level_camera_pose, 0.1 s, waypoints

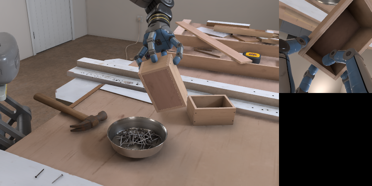R 51 244 670, -4 48 -87, 89 -38 -25, 71, tips 0 -42 123, 3 0 111, 0 42 123, -24 0 121. Camera 442, 1 43 90, 100 -2 0
R513561417496548413589462475071t500500500i500500500m500500500r500500500

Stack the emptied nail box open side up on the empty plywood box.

R515561419499559420585458468057t500532488m508454476r506509498
